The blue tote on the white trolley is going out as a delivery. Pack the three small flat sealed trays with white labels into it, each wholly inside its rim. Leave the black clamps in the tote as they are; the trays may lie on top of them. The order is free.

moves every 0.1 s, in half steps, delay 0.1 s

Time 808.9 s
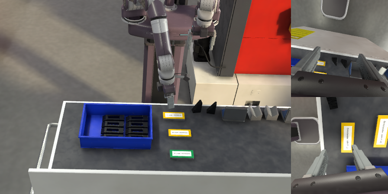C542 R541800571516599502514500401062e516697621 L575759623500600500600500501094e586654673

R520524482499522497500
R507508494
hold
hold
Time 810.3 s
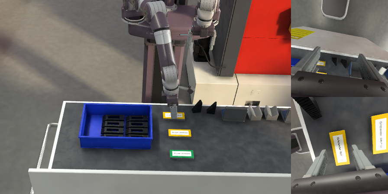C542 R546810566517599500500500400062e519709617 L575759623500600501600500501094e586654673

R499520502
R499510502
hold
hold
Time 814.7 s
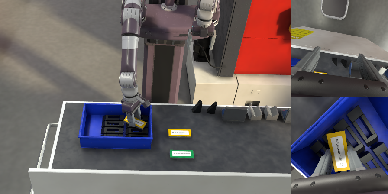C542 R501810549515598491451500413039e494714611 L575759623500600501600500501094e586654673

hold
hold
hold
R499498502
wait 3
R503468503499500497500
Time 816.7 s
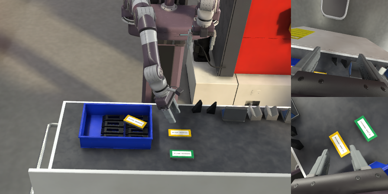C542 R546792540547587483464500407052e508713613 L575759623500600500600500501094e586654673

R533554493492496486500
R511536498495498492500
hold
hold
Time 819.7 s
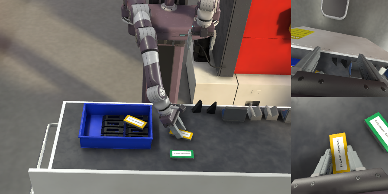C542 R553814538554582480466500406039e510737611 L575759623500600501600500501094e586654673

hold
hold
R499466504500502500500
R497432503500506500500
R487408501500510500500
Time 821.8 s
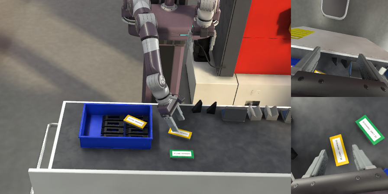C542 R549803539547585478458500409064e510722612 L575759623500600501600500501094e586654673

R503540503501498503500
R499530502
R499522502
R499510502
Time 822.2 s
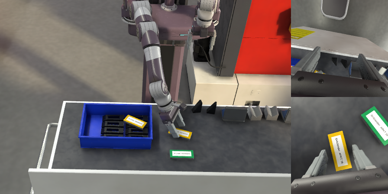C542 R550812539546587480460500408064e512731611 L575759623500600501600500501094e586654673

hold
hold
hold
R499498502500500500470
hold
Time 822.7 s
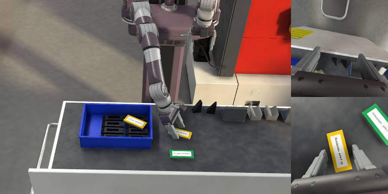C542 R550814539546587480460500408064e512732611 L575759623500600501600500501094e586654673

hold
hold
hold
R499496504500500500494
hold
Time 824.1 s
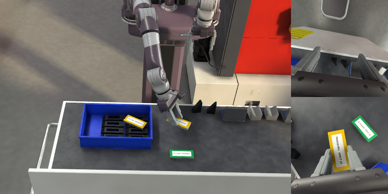C542 R545793538544587476452500412039e509712613 L575759623500600501600500501094e586654673

R399478495502516501500
R393492495502516501500
R393498495500514500500
R393500495500514500500
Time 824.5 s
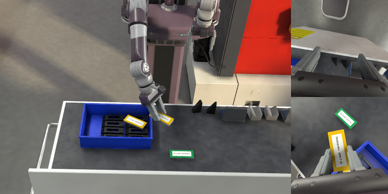C542 R525787537541587471443500418039e498705614 L575759623500600501600500501094e586654673

R394506496500514500500
R403520497500514500500
R413538497500514500500
R441552497499514502500
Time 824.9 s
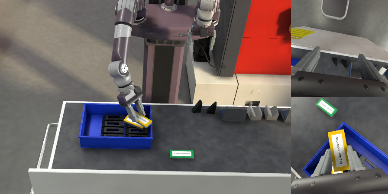C542 R502790535539586468435501424039e487707614 L575759623500600501600500501094e586654673

R470554499499510502500
R491534501499506502500
R499510502
hold
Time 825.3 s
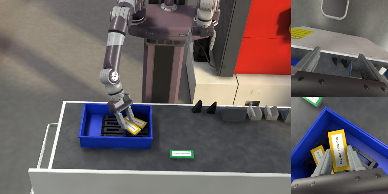C542 R494800534536587465429500429039e483714613 L574759623500600501600500501094e586654673

hold
hold
hold
hold
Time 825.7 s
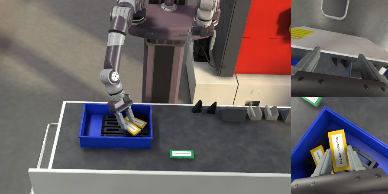C542 R494800534535587465429500429039e483714613 L575759623500600501600500501094e586654673

R504498501
hold
hold
hold
R501514503
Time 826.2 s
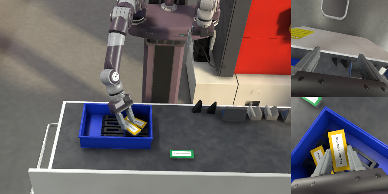C542 R494800534535587465429500429039e483714613 L575759623500600501600500501094e586654673

R501530503
R501534503
R501528503
R501520503
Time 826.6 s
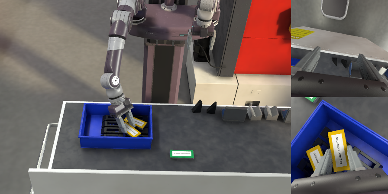C542 R494806534535587465429500429039e483718612 L575759623500600501600500501094e586654673

R500514504
R500506504
hold
R501500503
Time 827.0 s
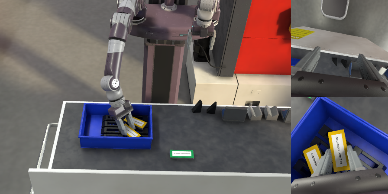C542 R494809534535587465429500429039e483721612 L575759623500600501600500501094e586654673

hold
R501500503500500500513
hold
hold
hold
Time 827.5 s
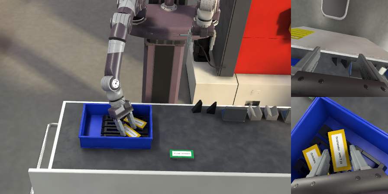C542 R494809534535587465429500429052e483721612 L575759623500600501600500501094e586654673

hold
hold
R502468501495496502500
R505440498490490505500
R518428492482484508500
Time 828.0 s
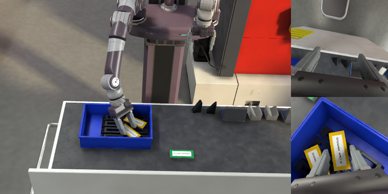C542 R494805534535586463431497428052e483719612 L575759623500600501600500501094e586654673

R533434487478478513500
R546444481475476514500
R552454475475476516500
R560464474475478516500
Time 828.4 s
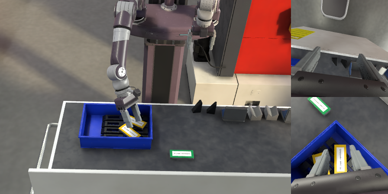C542 R502793530534582455444479420052e487708614 L575759623500600501600500501094e586654673

R562468473474478518500
R564472473474478518500
R564474473476478518500
R564474473475480520500
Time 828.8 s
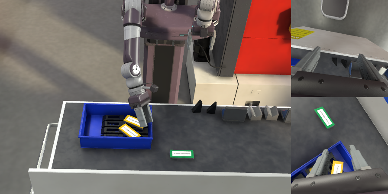C542 R515786524532577445461458418052e495706615 L575759623500600501600500501094e586654673

R564474473475480520500
R564474473475480520500
R564476473475480520500
R565474471476482523500
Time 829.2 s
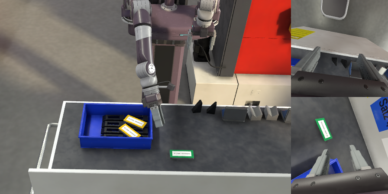C542 R528782518529571436481439423052e503707616 L575759623500600501600500501094e586654673

R564474473476482523500
R564472473475482525500
R562474473475484525500
R560476474478486524500
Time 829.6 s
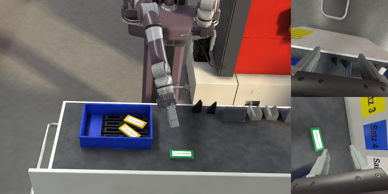C542 R542776512526564428503425434052e512709615 L575759623500600501600500501094e586654673

R554476476479486520500
R533484487486492514500
R511492498
hold
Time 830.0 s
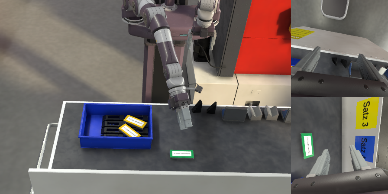C542 R551773508523559423517419444052e519714615 L575759623500600501600500501094e586654673

hold
hold
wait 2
R499500504
hold
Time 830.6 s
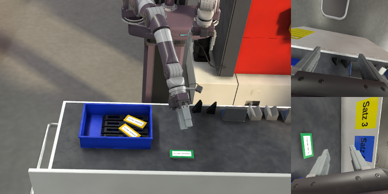C542 R551773508523558422517419444052e519714615 L575759623500600501600500501094e586654673

hold
hold
R499500504 L499502502
R499512504e498518499 L499514502e499516497
R499530502e499536497 L499532502e501534498
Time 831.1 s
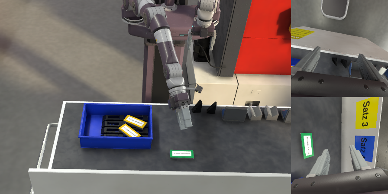C542 R551773508523558422517419444052e519714615 L575759623500600501600500501094e586654673

R499546502e499550497 L499546502e500544496
R499550502e499552497 L499550502e498544493
R499548504e499550497 L499546502e498544495
R499542504e499546497 L499542504e499544497
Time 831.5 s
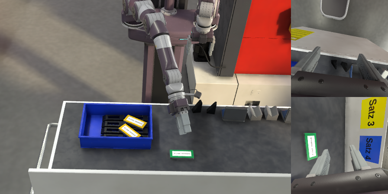C542 R551782508523559422517419444052e519722614 L575768623500600501600500501094e586662672

R499538504e498544499 L499540504e500542500
R499534502e498544499 L499536504e500542500
R499526502e500536500 L499526502e502540507
L499512502e502524505
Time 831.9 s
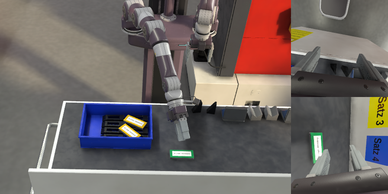C542 R551792508523558422517419444052e519731614 L575777623500600501600500501094e586671672

hold
hold
hold
hold
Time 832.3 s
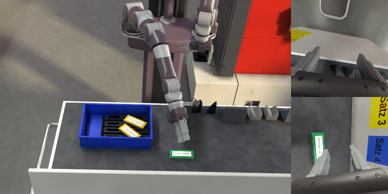C542 R551793508523558422517419444052e519733615 L575779623500600501600500501094e586674674

R503514493496500499508
R506530483491500496500
R506538483487498495500
R504534489488500498500
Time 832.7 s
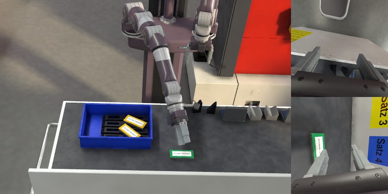C542 R552796506524556421516417446060e519738614 L575779623500600501600500501094e586674673

R500530496490500498500
R499524502
R499518504e499532504 Le499500497
R501512503e499530504 Le501500498
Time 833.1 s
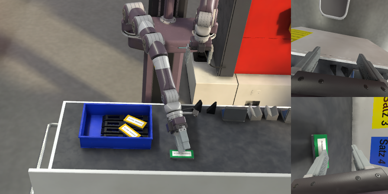C542 R552803504525550417515414452060e519746613 L575779623500600501600500501094e586674673

Re499520504
hold
R499502504
hold
R500502506
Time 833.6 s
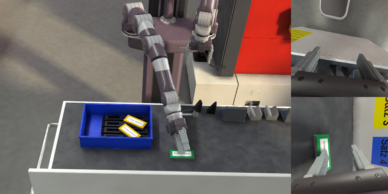C542 R552805504525550417515413452060e519749613 L575779623500600501600500501094e586674673

R500502517504500501500e499494508 Le499500497
R500504532508498501500e499482513
R500506549514498503500e502464518
R502506561517496506500e501448520 Le501502498
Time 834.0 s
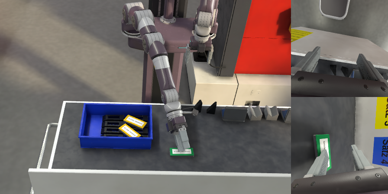C542 R552805508525553419515415450059e519747615 L575779623500600501600500501094e586674673

R501506569519496507500
R502506572519496505500
R502506572519496505500
R503506570519496507500
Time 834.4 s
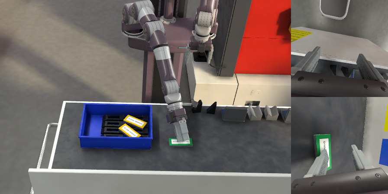C542 R553806522525563427520422440060e519734619 L575779623500600501600500501094e586674673

R502506561517496506500
R502506546513498505500e505468508 Le500500500
R503504527509498504500
hold
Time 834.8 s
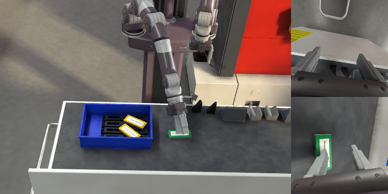C542 R553807532524571434524429433060e520726623 L575779623500600501600500501094e586674673

hold
R499502504
R499500504501500498500
R498486506504504495500e498482495 Le500502500
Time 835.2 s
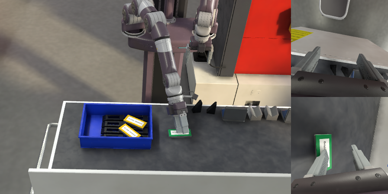C542 R553807533524572435525430433060e520725623 L575779623500600501600500501094e586674673

R498474506510506491500e495476496
R500474506517508483500e489484496
R502486507524512477500e485498494
R499494508526514476500
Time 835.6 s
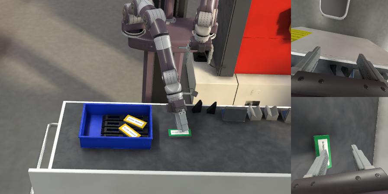C542 R553803534528575440515435425060e519721623 L575779623500600501600500501094e586674673

R497496507526514476500
R499494508526514476500
R498498510527514474500
R498496510527514474500
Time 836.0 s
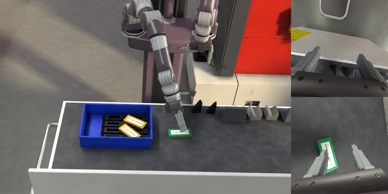C542 R553803535536581453497451413060e516722621 L575779623500600501600500501094e586675674

R499496508526514476500
R499496508526514476500
R500496511526514476500
R499494508525514475500
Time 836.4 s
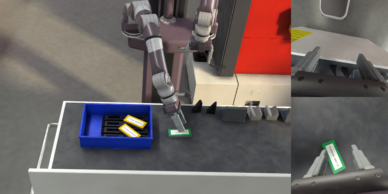C542 R553802537546581465480471406060e513725618 L575779623500600501600500501094e586675674

R499496508525514475500
R499496508526516476500
R499496508526514478500
R500496506515508484500
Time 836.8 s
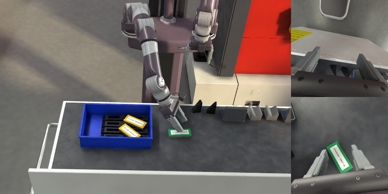C542 R553802538557578475466494406060e509729615 L575779623500600501600500501094e586675674

R500498504505502493500
hold
hold
R500518504500500500516
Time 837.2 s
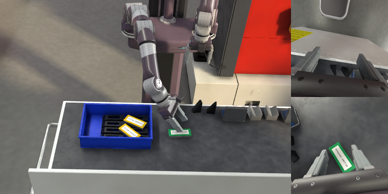C542 R553801538560576477464500407060e508730614 L575779623500600501600500501094e586675674

R500540506
R500548504
R499540502
R499530502
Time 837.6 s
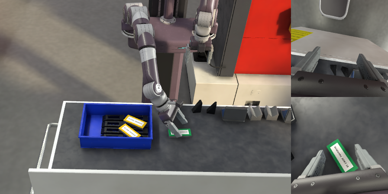C542 R553809539560577477464500407076e508735613 L575779623500600501600500501094e586675674

R499520504
R500512504
hold
hold
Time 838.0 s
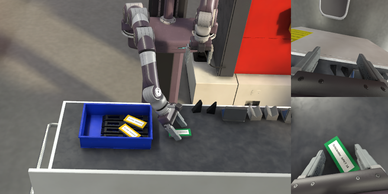C542 R553813539560576477464500407076e508738613 L575779623500600501600500501094e586675674

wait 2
R499498502500500500460
R499498502500500500460
R499498502500500500460
R499498502500500500487
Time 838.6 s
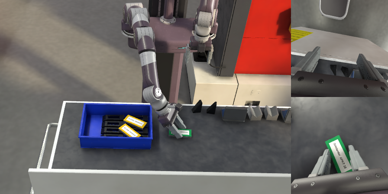C542 R553813539560577477464500407039e508738613 L575779623500600501600500501094e586675674

hold
hold
R499462502500506500500
R493428502500514500500
R478404500499524502500
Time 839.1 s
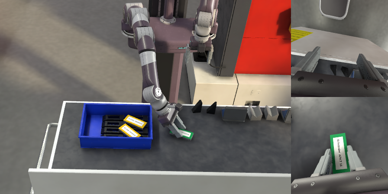C542 R553811538560576476463500407039e508736613 L575779623500600501600500501094e586675674

R458404499500532500500
R429420496500538500500
R403446495500540500500
R388472495500540500500
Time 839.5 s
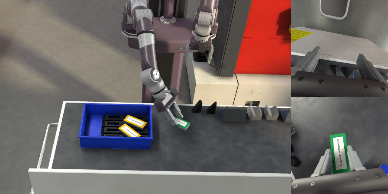C542 R545793538553576464444500417039e505718620 L575779623500600501600500501094e586675674

R384490496502540501500
R381498497501542503500
R379500498499542502500
R379498498500540500500
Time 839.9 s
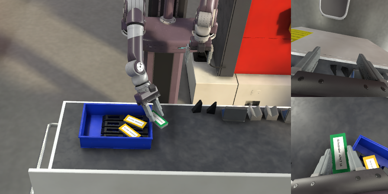C542 R521789536541576450422500437039e496710624 L575779623500600501600500501094e586675674

R379500498500540500500
R380500499499540502500
R380502499501542503500
R382510499501542503500
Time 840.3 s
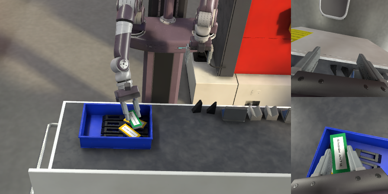C542 R496790535525576440408501462039e488707627 L575779623500600501600500501094e586675674

R389524500499540502500
R416542502499534502500
R448550501500528500500
R476536501500518500500
